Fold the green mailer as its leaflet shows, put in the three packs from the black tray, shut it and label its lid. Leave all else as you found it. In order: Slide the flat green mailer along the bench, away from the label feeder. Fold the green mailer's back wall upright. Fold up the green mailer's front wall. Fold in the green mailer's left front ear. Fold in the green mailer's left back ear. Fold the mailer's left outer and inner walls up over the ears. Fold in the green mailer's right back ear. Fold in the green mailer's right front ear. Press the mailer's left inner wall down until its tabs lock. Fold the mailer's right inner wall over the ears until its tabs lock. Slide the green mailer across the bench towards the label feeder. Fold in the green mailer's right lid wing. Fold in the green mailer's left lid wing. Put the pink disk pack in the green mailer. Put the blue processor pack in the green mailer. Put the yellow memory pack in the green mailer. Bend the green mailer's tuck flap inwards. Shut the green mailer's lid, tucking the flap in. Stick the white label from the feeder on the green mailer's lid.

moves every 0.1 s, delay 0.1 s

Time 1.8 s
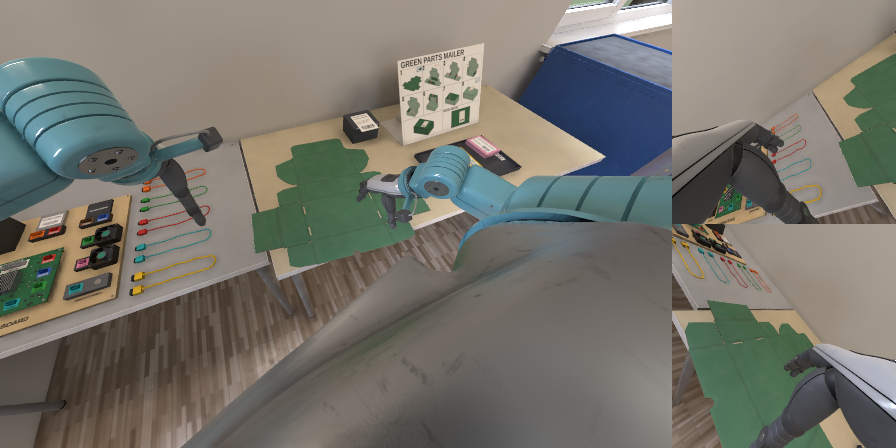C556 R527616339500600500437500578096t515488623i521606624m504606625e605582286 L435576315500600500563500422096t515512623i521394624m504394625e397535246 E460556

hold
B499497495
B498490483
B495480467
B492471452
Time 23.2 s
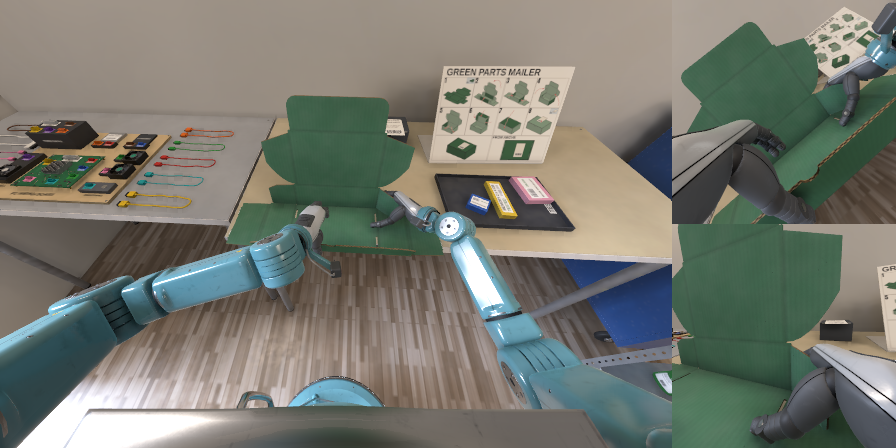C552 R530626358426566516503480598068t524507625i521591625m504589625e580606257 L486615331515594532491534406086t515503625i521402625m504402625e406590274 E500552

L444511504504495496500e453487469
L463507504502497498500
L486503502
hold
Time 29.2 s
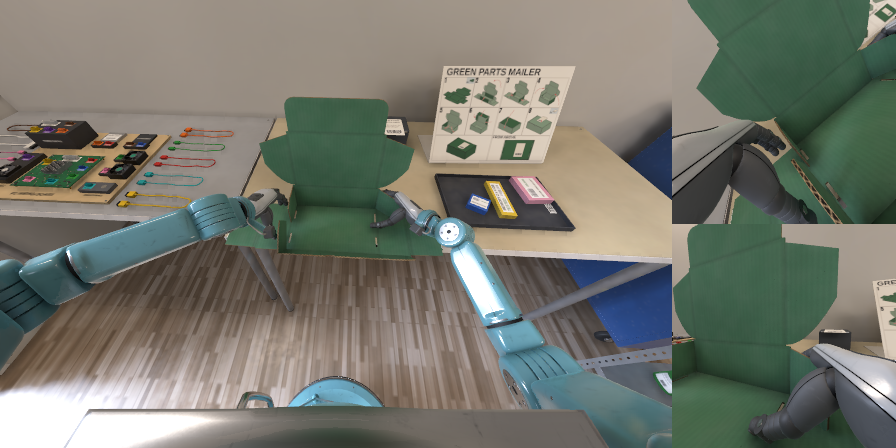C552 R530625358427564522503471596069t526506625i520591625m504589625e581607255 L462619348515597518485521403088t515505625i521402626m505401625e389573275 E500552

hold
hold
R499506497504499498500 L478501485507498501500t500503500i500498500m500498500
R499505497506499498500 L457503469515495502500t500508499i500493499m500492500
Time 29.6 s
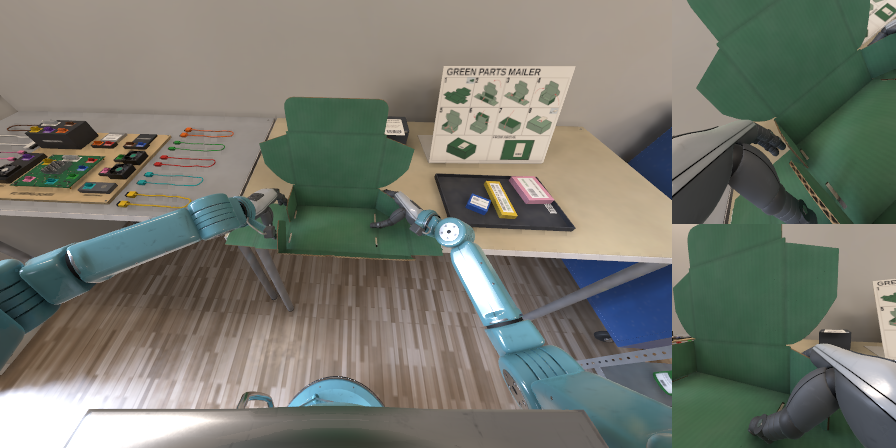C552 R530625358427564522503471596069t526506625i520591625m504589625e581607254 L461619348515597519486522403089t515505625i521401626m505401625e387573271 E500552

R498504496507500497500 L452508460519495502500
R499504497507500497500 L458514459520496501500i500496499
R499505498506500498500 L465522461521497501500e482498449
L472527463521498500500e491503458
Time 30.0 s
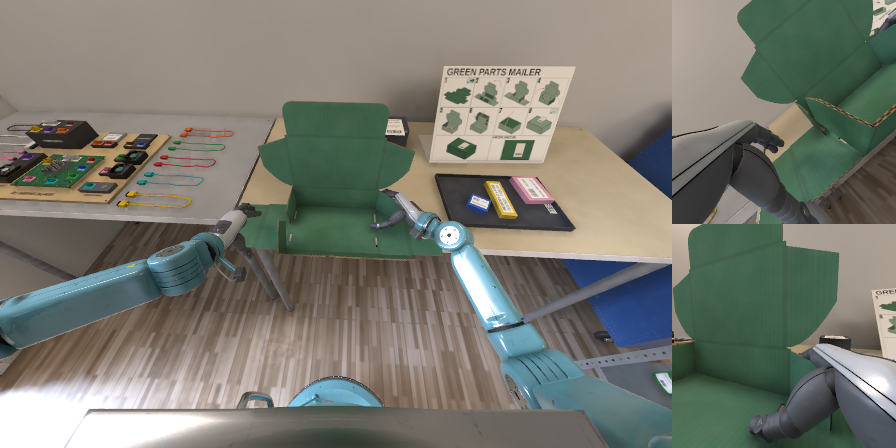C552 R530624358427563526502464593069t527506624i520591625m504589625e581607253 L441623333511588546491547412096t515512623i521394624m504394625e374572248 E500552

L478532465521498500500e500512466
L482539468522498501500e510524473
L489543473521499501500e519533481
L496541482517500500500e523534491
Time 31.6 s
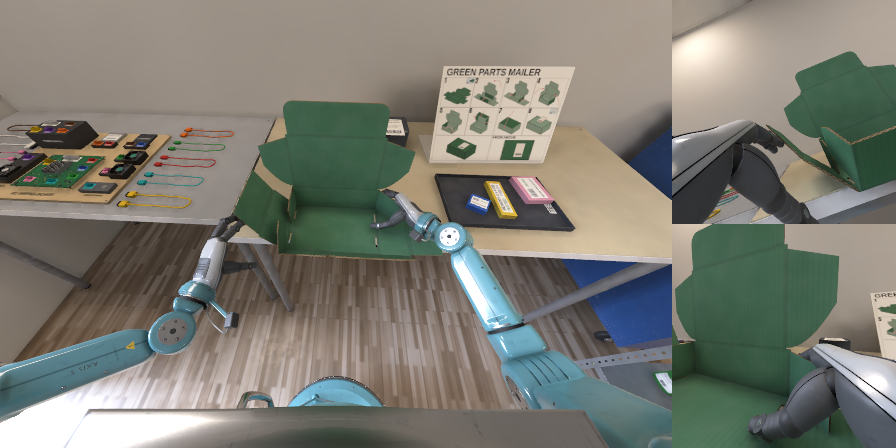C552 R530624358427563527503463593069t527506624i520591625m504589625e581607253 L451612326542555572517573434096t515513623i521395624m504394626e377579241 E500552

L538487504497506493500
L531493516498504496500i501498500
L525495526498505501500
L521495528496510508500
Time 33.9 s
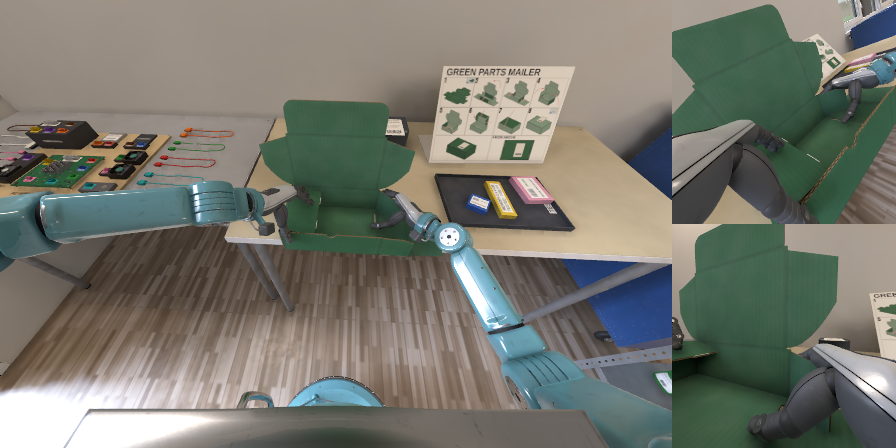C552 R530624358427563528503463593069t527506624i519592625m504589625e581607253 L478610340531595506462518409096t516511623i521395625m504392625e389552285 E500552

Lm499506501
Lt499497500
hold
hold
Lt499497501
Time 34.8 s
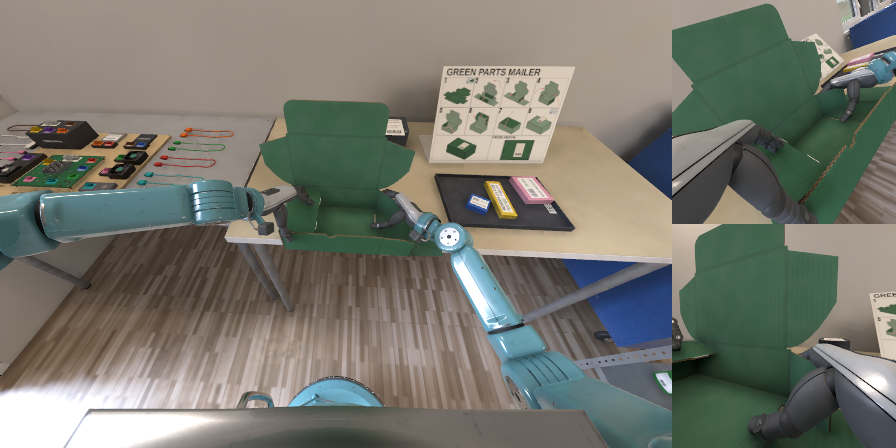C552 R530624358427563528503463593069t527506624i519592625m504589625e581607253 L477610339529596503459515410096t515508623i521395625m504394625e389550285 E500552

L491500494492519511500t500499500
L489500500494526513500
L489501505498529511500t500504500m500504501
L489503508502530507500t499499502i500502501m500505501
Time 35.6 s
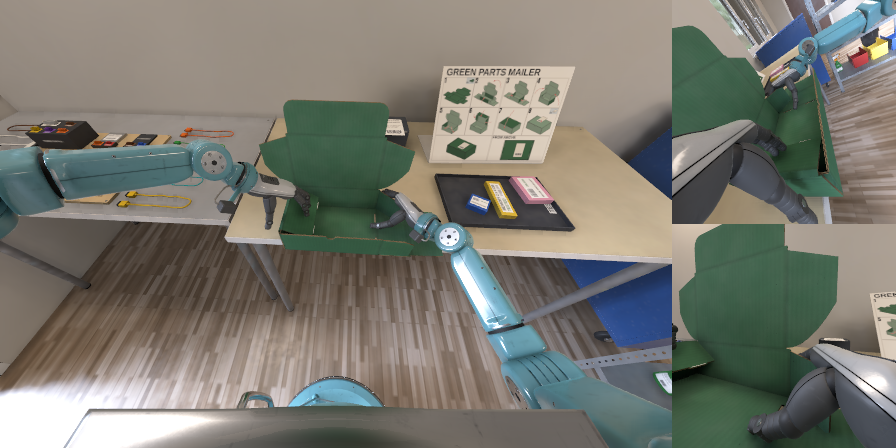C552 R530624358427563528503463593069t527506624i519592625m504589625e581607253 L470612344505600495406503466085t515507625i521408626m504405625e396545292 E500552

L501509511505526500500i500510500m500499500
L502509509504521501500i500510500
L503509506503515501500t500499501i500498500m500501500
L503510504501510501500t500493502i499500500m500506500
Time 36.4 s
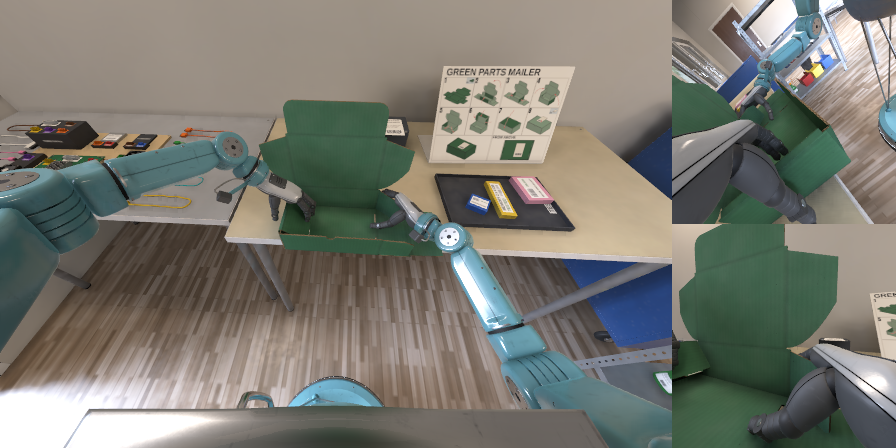C552 R530624358427563528503463593069t527506624i519592625m504589625e581607253 L472619349502600500400502504073t515501626i521414626m504411625e407554297 E500552

L500505505500500506500e509493506
L498505503500500506500t500499500i500503500
L497504501501500505500
L497503500m500501500
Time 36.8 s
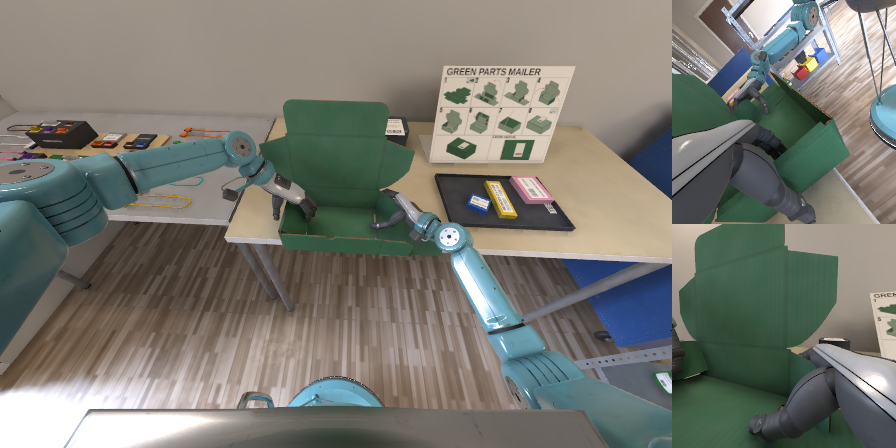C552 R530624358427563527503463593069t527506624i519592625m504589625e581607252 L471620350495600500400495504071t515500626i521415626m504412625e410551299 E500552

L497502500500500502500t500499500
L497502501i500503500m500501500
hold
Lm500501500
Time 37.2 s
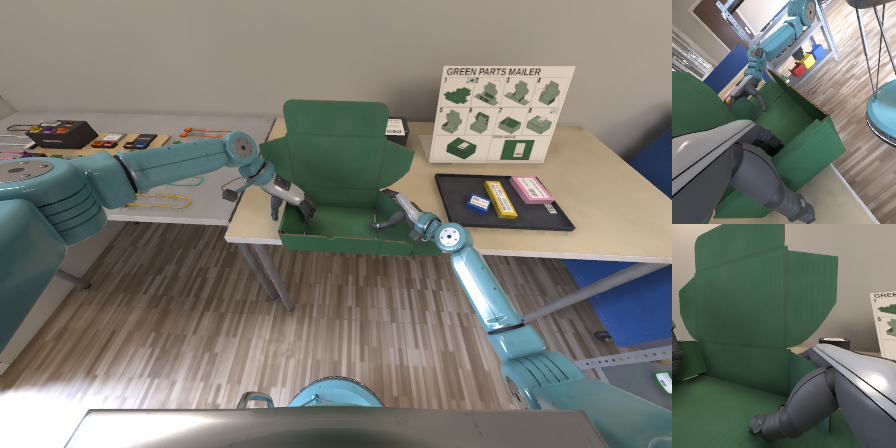C552 R530624358427563528503463593069t527506624i519592625m504589625e581607252 L470621350493600500400493504069t515499626i521416626m504413625e410551299 E500552

hold
hold
hold
Lt500499500
hold
hold
Li500503500m500501500
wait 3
Li500503500
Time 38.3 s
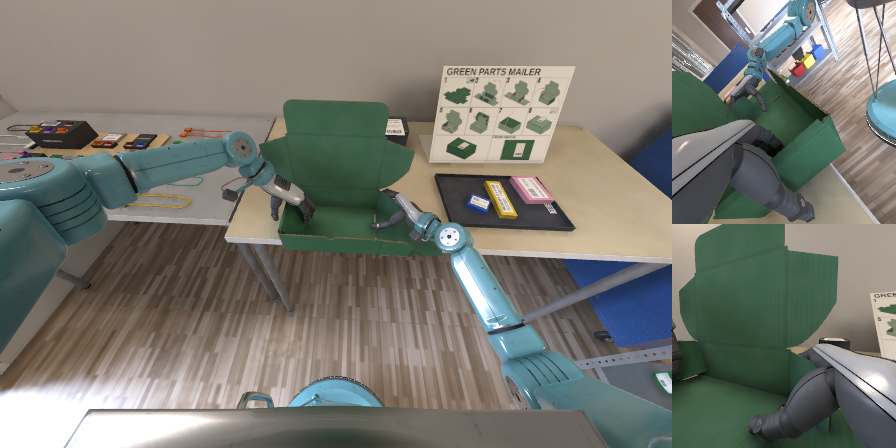C552 R530624358427563528503463593069t527506624i519592625m504589625e581607252 L470620350493600500400493504067t515498626i521417626m504414626e410551299 E500552

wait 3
Lm500501500
hold
hold
Lt500499499
hold
Li500503500
Lt500499500i500504500m500502500
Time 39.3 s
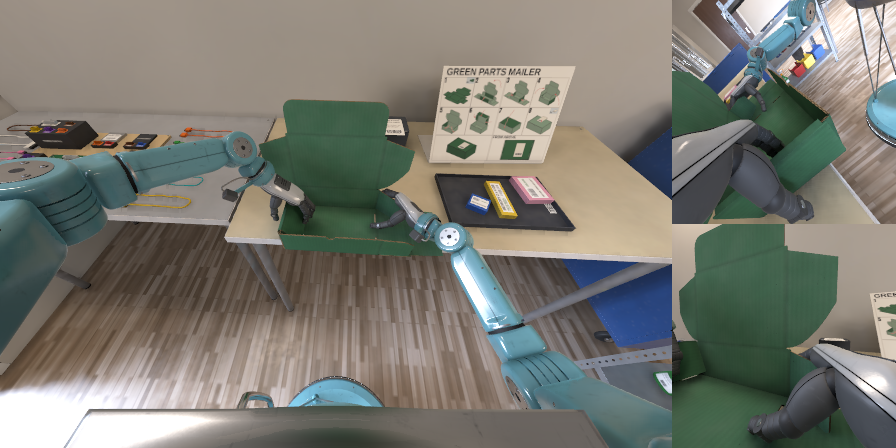C552 R530624358427563527503463593069t527506624i519592625m504589625e581607252 L470621350493600500400493504065t515496625i521417626m504415626e410551299 E500552

Lt500498500i500505500m500503500
hold
Li500505499m500502499
Lt500498499i500505499m500502499
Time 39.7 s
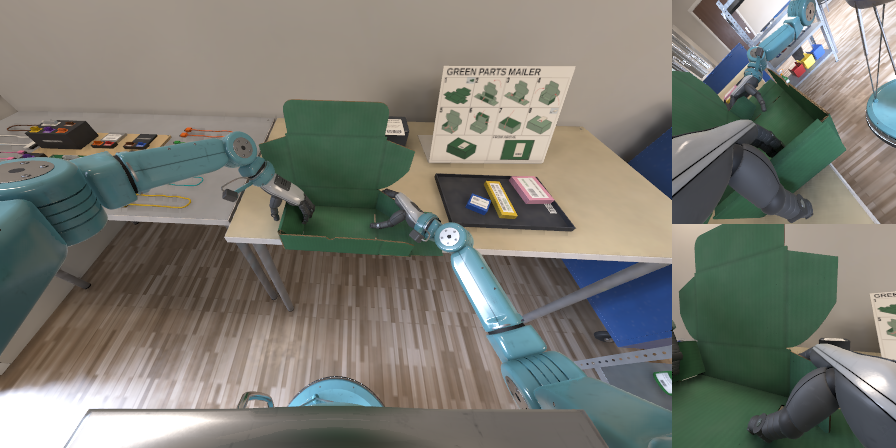C552 R530624358427563527503463593069t527506624i519592625m504589625e581607252 L470621350493600500400493504061t516494625i521420626m504418625e410551299 E500552

Lt500498500m500502500
Lt500497500i500505500m500503500
Lt500497500i500506500m500504500
hold
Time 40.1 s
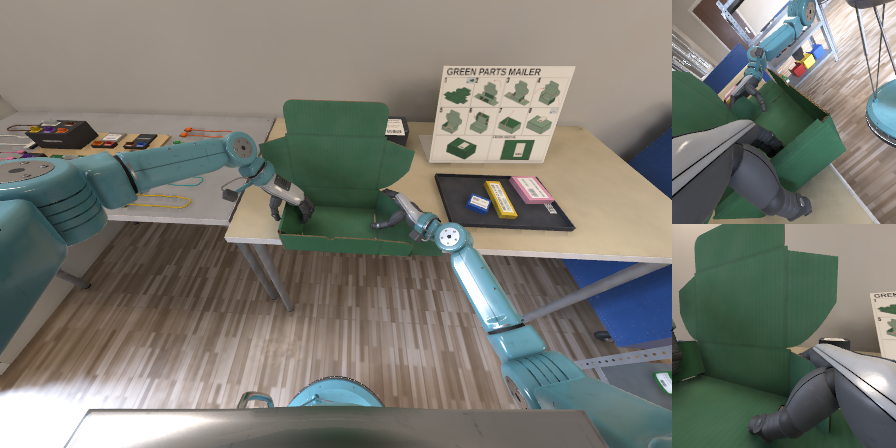C552 R530624358427563527503463593069t527506624i519592625m504589625e581607252 L470621350493600500400493504054t516491625i521423625m504421625e410551299 E500552

Lt500497500i500505500m500503500
Lt500497500i500506500m500503500
L501501500t500496499i500506499m500504500
L502500499t500496499i500507499m500504500
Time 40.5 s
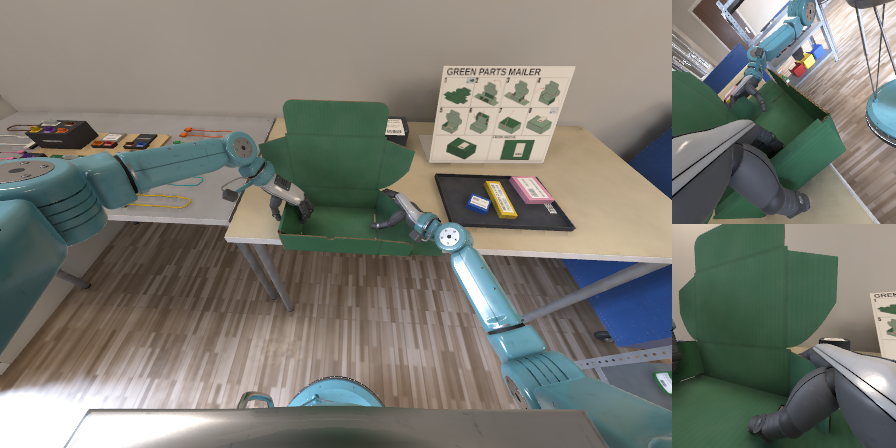C552 R530624358427563527503463593069t527506624i519592625m504589625e581607253 L470621350493600500400493503047t516488625i521426626m504425625e410551299 E500552

L502500499t500496499i500508499m500505500
Lt500496500m500505500
Lt500496500i499507500m500505500
Lt500496499i499507499m500504499
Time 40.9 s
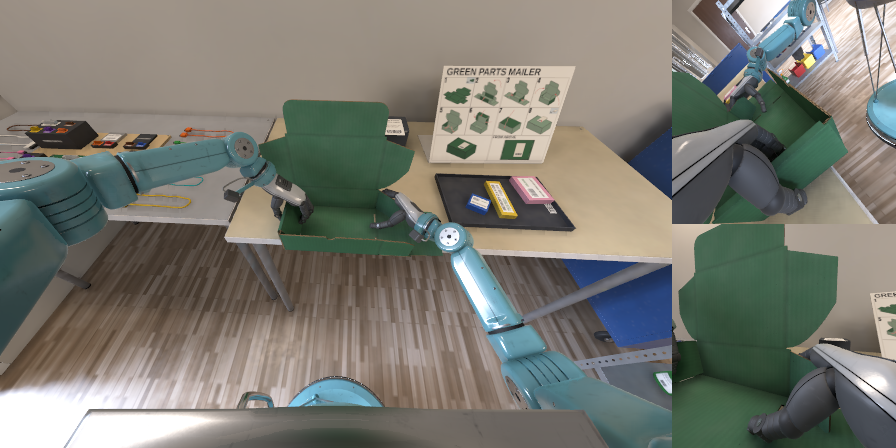C552 R530624358427563527503463593069t527506624i519592625m504589625e581607253 L471621349493600500400493503037t516483624i521432625m504430625e410551299 E500552

Lt500495499i500507499m500504499
Lt500496500i500507499m500504500
Lt500497500
Lt500497500i500506499m500503500
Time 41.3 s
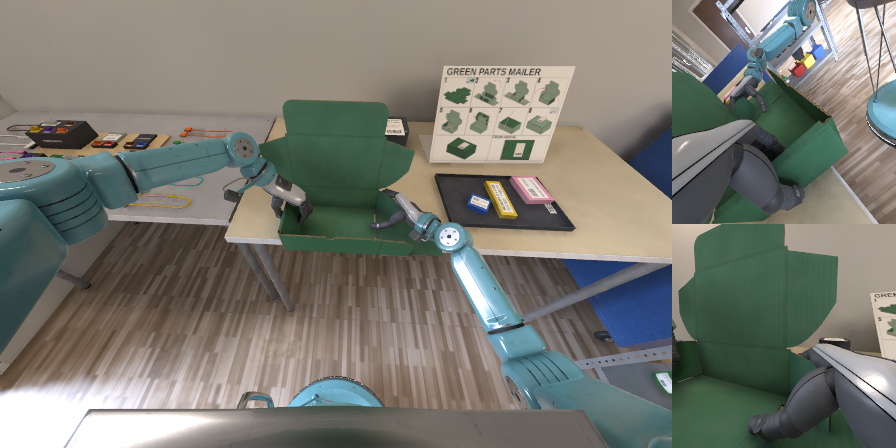C552 R530624358427563527503463593069t527506624i519592625m504589625e581607253 L471621349493600500400493504027t516478624i521436625m505434625e410551299 E500552

Lt500496500i500507499m500504500
Lt500495499i500507498m500504499
Lt500494499i499508498m500505499
Lt500493499i499508498m500505499
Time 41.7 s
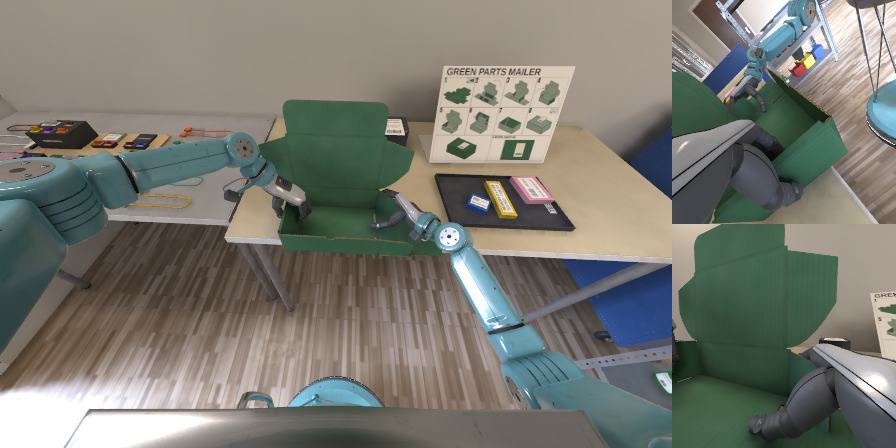C552 R530624358427563527503463593069t527506624i519592625m504589625e581607253 L471621349493600500400493504019t516474623i521440625m505439625e410551299 E500552

Lt500493499i500508498
L501500500t500491498i500508498m500503499
L502500500t500490498i500508498m500503500
Li499506498m500503499
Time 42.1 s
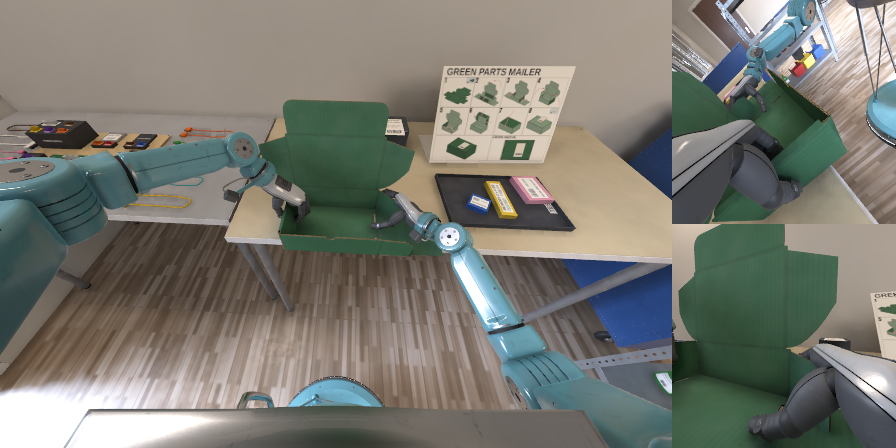C552 R530624358427563527503463593069t527506624i519592625m504589625e581607253 L471621349493600500400493503013t516472623i521445624m505443624e410551299 E500552

Lt500496499i500502499m500501500
L503500500t500496501i500492501m500494501
Li500491501m499493502
Lt500496500i500490501m499491501
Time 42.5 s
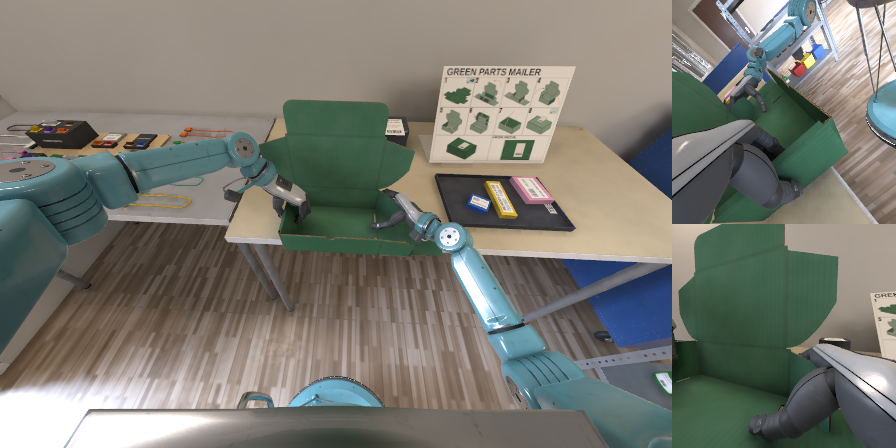C552 R530624358427563527503463593069t527506624i519592625m504589625e581607253 L471620349493600500400493503020t515474625i521439625m504438625e410551299 E500552

L502501500t500494500i500493501
Lt500493499i500500501m500498500
L503501501t500489498i500505499m501504499
Lt501481495i500511497m501508498
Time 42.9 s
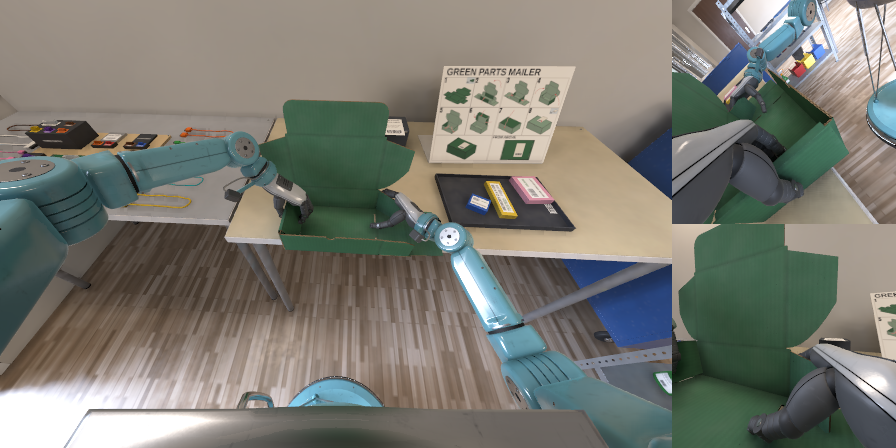C552 R530624358427563527503463593069t527506624i519592625m504589625e581607253 L472620350493600500400493503025t515474626i521435626m504434625e411551299 E500552

L503501500t502475492i499513495m500509497
Lt501480494i500507497m500505498
Lt500493499i500499501m500499501
Lt500498499i500493502m500496502
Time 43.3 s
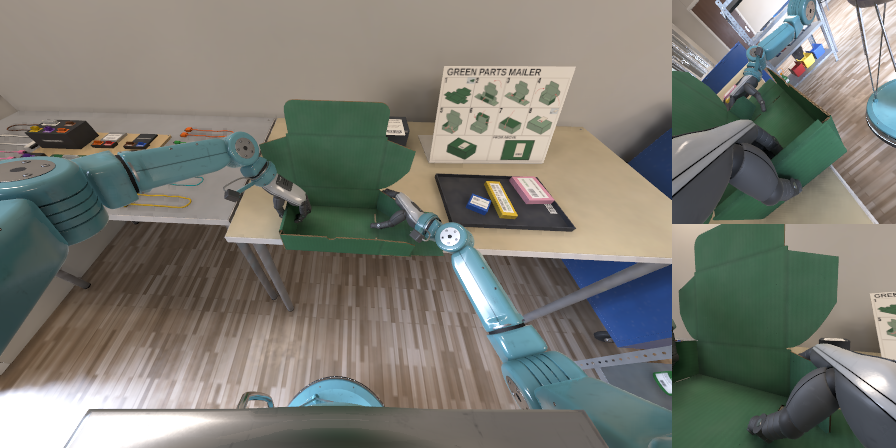C552 R531624358427563527503463593069t527506624i519592625m504589625e581607253 L471620350492600500400492503015t515471625i521442623m504441623e411551299 E500552

L506500500t500492498i500498501m500499501
Lt501488497i500503499
L503500500t500493499i500503499
L504500500t500499500i500501500m500501500
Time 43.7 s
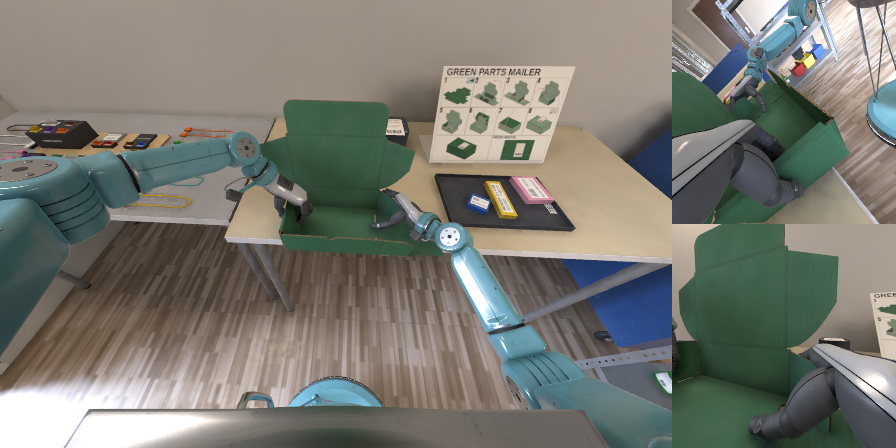C552 R530624358427563527503463593069t527506624i519592625m504589625e581607253 L472620349492600500400492503021t515475625i521440624m504439625e411551299 E500552

Lt500499500i500499500m500499500
Lt500498500
Li500499500
Lt500496499
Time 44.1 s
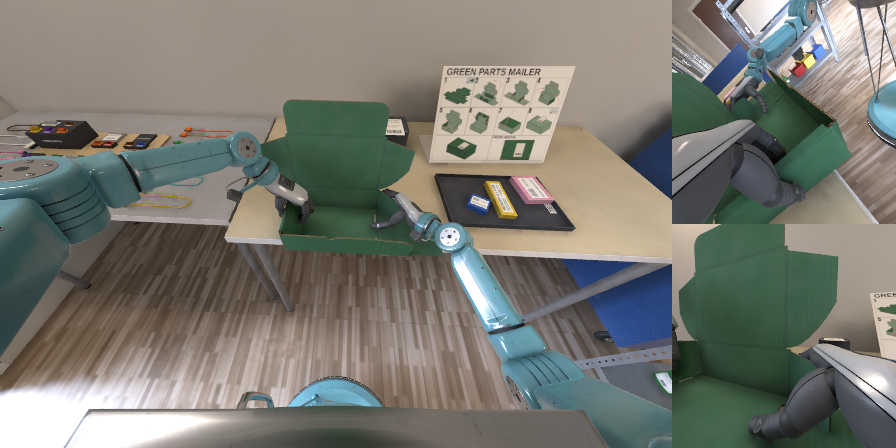C552 R530624358427563527503463593069t527506624i519592625m504589625e581607253 L473620349493600500400493504026t515479626i521439624m504438625e411551299 E500552

Lt500495499
Lt501488498i500498501m500499501
L499501501t501481496i500503499m500502499
L497502501t502472493i500510497m500506498
L498502501t503469490i499515495m500509497
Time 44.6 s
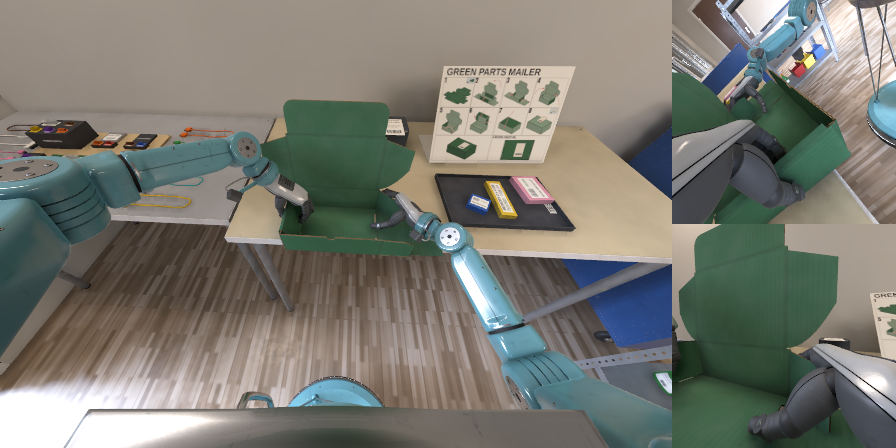C552 R530624358427563527503463593069t527506624i519592625m504589625e581607253 L472620350493600500400493504021t515475625i521439624m504438625e411551299 E500552

L501501500500500499500t502471490i499513495m500508497
L503500500500500494500t503470487i499512494m500506497
L503498500499500489500t503471487
L500496500499500486500t504468485i500512494m501504498
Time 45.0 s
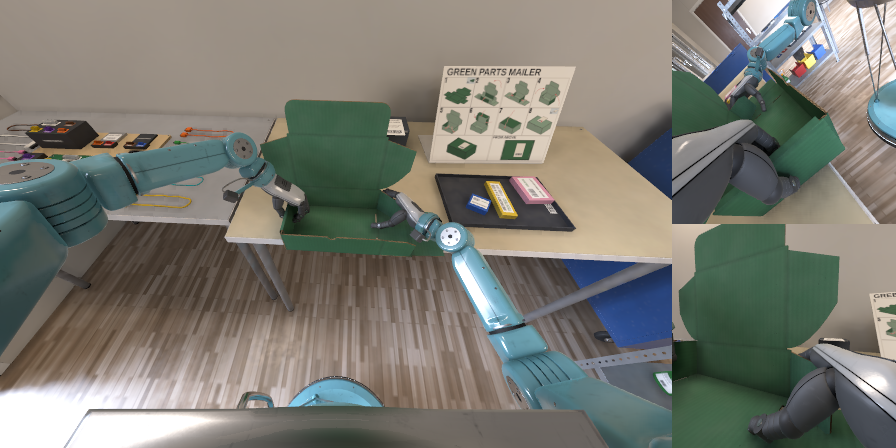C552 R531624358427563528503463593068t526507624i519591625m504589625e581607252 L471621350497600500400497503004t515465623i520447622m504445622e408554298 E500552

L500496500500500485500t504467484i500515493m501507497
L500497500500500486500t503469486
L499497500500500487500t503469485i497517492m500509496
L500498501i494516492
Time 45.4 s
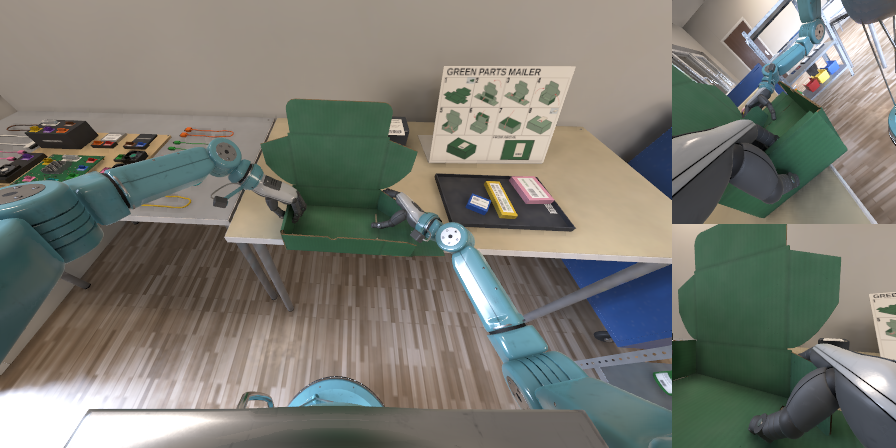C552 R531624358427563528503463593068t526507624i519591625m504589625e581607252 L470620350516599500401517503004t517464623i526446623m505444623e405559294 E500552

L501500501500501499500t502470486
L503504501500501509500t503472487m500509495
L505508500500500518500t503471486i498518491e513482512
L506511500500500521500t503469485i497519490m500510495e517480514
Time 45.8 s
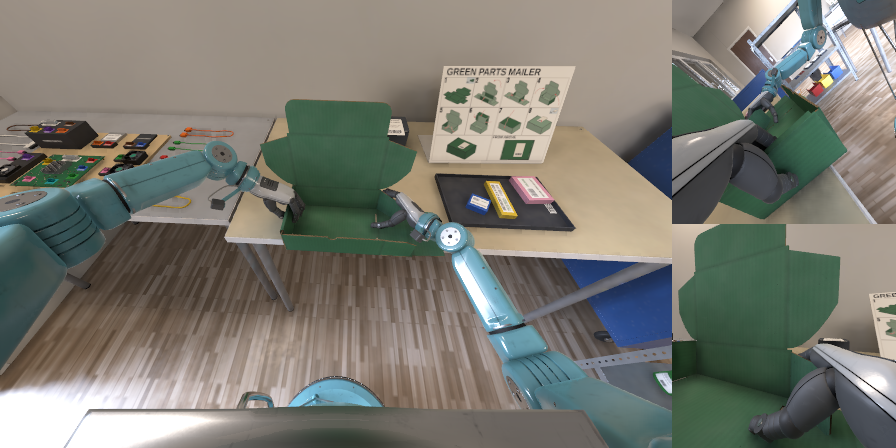C552 R531624358427563528503463593068t526507624i519591625m504589625e581607253 L470621350511599499401511503003t516463623i522445623m504444623e407556296 E500552

L505516501500500520500t504468484i499519490
L503517501500500514500t505465481i500517492m501507497
L501517500500500508500
L499511500500500502500
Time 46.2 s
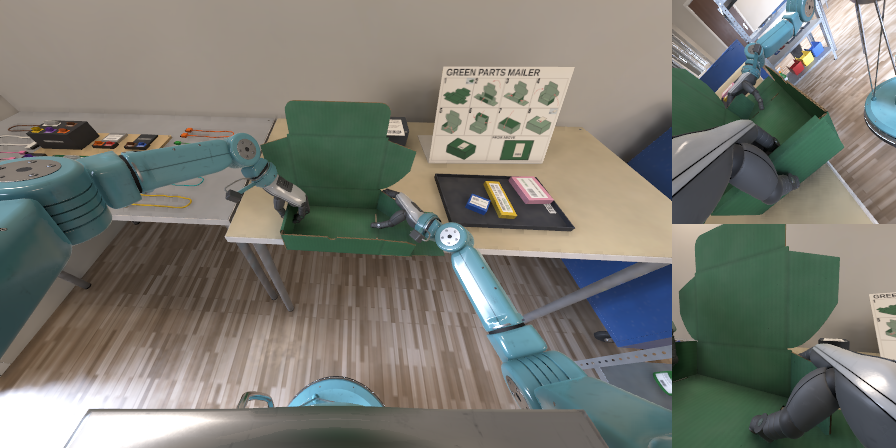C552 R531624358427563528503463593068t525507625i519592625m504589625e581607253 L471622350488599501401488503003t516465623i522448622m504447621e412551300 E500552

L499504500499501498500
L499503500499501497500
hold
hold
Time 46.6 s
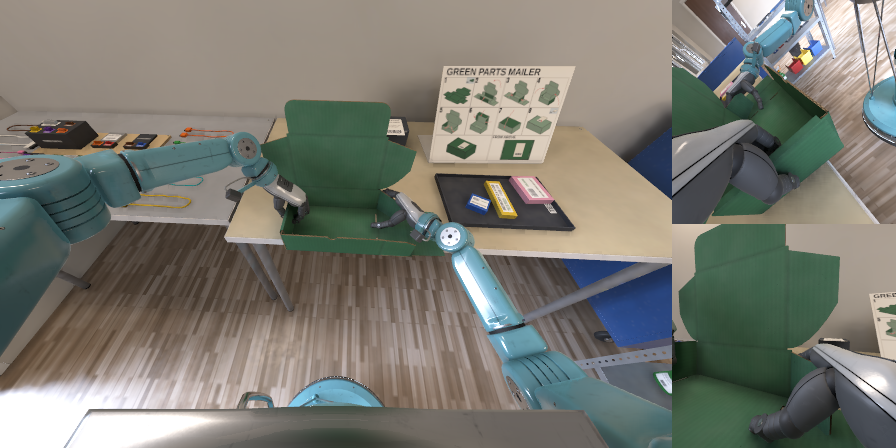C552 R531624358427563528503463593068t526507624i519592625m504589625e581607253 L470621350490599501401490503003t516465623i522447622m505446622e411551299 E500552

L500503500t502477491i498509496m500504499
L499497500500500499500t500496499i500502500m500501500
L496475498499500494500t500501500i500499500m500499500
L493451497499500489500t500501500i501499500e477483491
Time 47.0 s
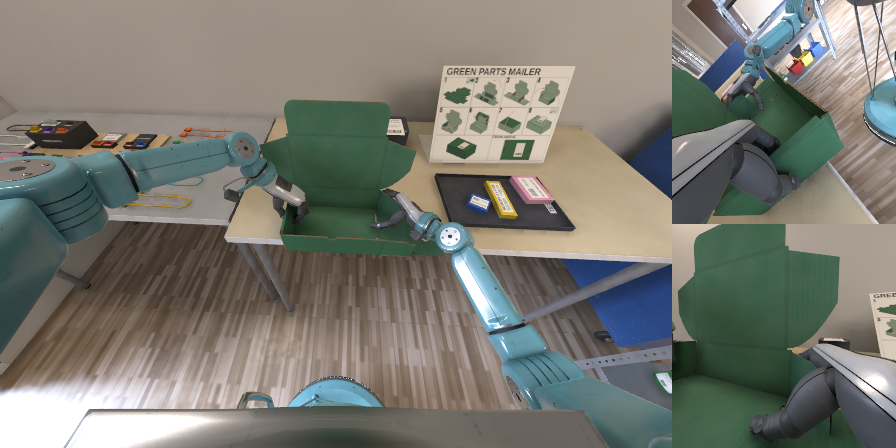C552 R530624357427563527503463593068t527507624i520591625m504589625e581607252 L470617349493600500400493504006t516467624i523445623m505445623e408550298 E500552

L487450495500499495500t500501499i500499499m500498499e477475491
L484467492500497505500t500502499i500499499m500499499
L489491494t500506500i500494500m500494500
L496507498i499492502m500492502
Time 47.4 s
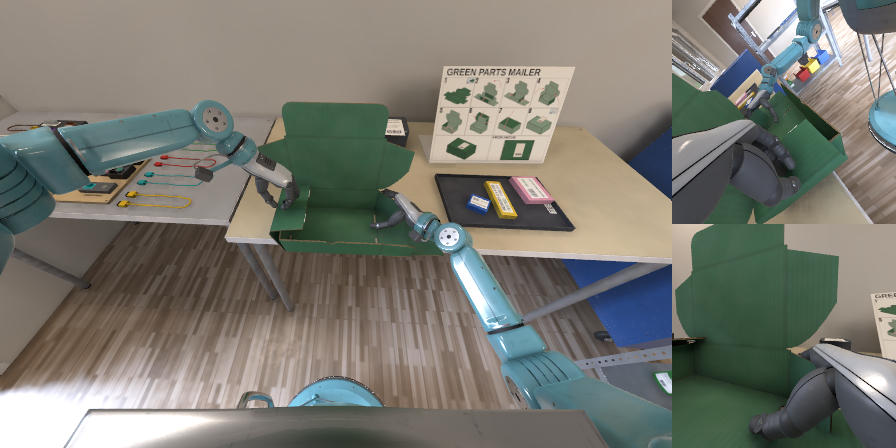C552 R530624358427563528503462593068t526507624i520591625m504589625e581607253 L465603347494600500400494501013t516469623i523442623m505441622e401542295 E500552

L499515500500500501500t499504501i499493502m499493502
L499518500i499492503m499493503
L498519501i499489504m499492504
L498517501498499501500t500503501i499484504m499487505
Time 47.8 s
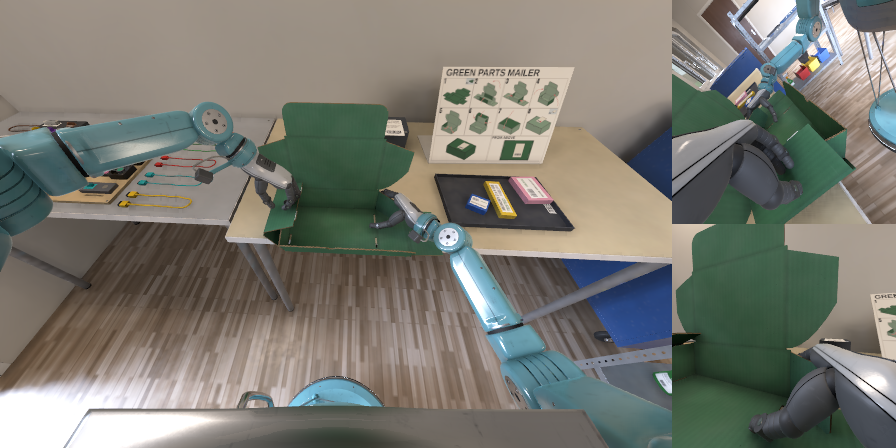C552 R530624358427563528503462593068t526507625i520591625m504589625e581607253 L466604347495600501400495501018t515474624i521442622m504439622e401543296 E500552

L502507503498494500500t500508501i499475504m499479505
L509497505499487498500t500502500i499480503m499485504
L520496505500478497500t500505500i498480501m499486502
L531499503501471497500t500509500i499486499m500486500e502484502
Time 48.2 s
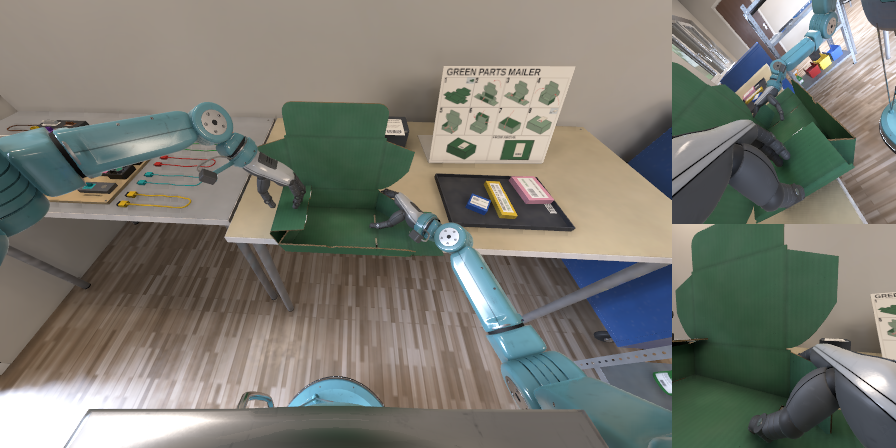C552 R530624357427563527503463593068t526507624i520590625m504589625e581607252 L470602347498600499402498482043t515478625i520419626m503421627e400542295 E500552

L534505500502470499500t500514500i500485498m500481498e509480506
L533509499501472499500t500514500i501494499m501482497e515480508
L529517499500476499500i501502500m501495498
L523531498499481499500t502505500m500506500
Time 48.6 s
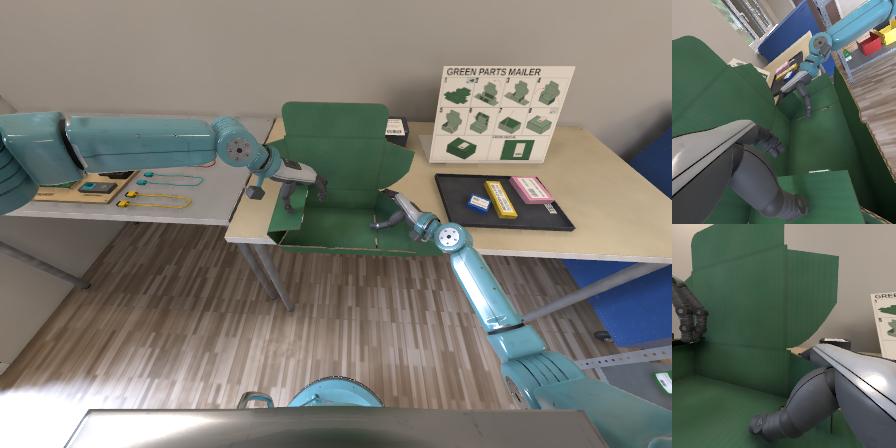C552 R530624358427563528503462593068t526507624i520590625m504589625e581607253 L484605348500600501416500445073t512493624i520408625m504402624e406534298 E500552

L514548497499488500500m500509501
L503566497t505505500
R499502502500500500500 L499501504501500499500t510502501i501500500m500502500
Lt511502501
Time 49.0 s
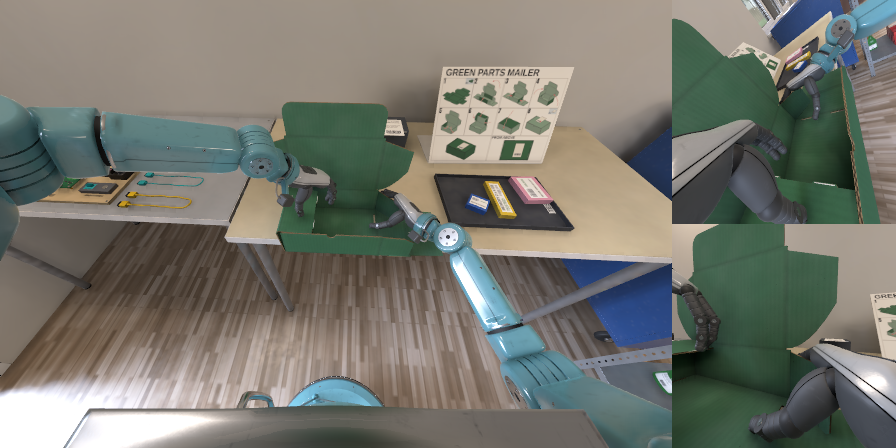C552 R530624358427562527503463593068t526506625i520590625m504589625e581607253 L488607348497600500421497439071t511496624i521411625m504410625e411533301 E500552

Lt510502501
hold
R500503499 L499504501500499498500t505499500
hold
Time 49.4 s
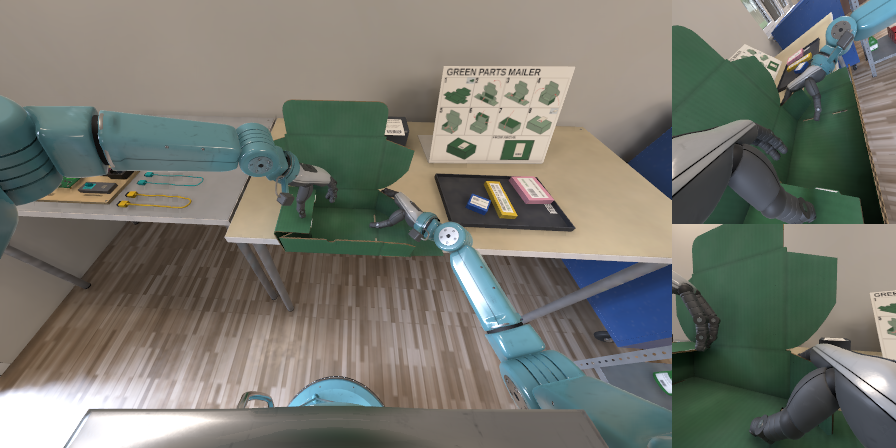C552 R530624358426562527504463593068t524506625i520590625m504589625e581607253 L489606349499600501421500439073t518499624i521410625m504410625e411533300 E500552

L498504500t502498500
Lt501498500
Lt500498500
L498496501t499504500i500494500m500495500
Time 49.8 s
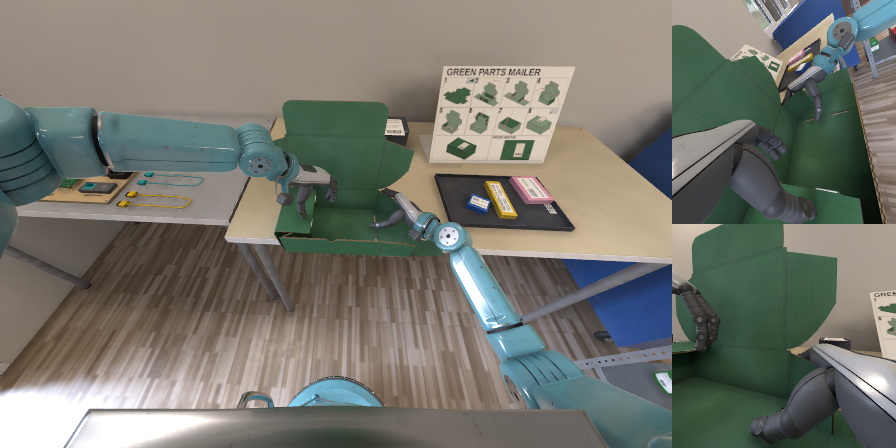C552 R530624358427562527504463593068t524506625i520589625m504589625e581607253 L489606348500600501421500438072t519498624i521410625m504410625e410534300 E500552

R500502499 L497483501t499511500i500489500m500489500
L494471499t499517498i500486499m500485500e491483494
R500503499 L488468494500499499500t498512498m500489500
R500504499 L478475491499495497500t498504499i500496499
